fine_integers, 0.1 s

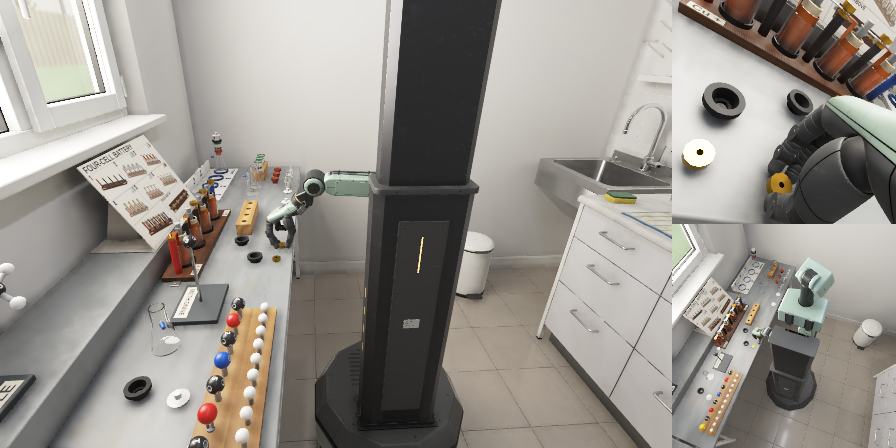R 140 394 19, 0 0 -100, 33 94 0, 18, tips 19 35 148, 31 72 150, 8 74 149, -13 48 76. Base. Camera -968 273 627, 90 -6 -44, -6 -100 1
13982,39391,1909,5263,30960,-71,1829,1937,3545,14824,3132,7153,15011,831,7415,14930,-1318,4842,7621,0,0,0

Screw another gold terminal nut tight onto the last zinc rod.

13985,39466,2252,5263,30960,-67,329,2131,5483,14270,2936,6103,14663,723,6514,14530,-1318,4842,7335,-6,0,6
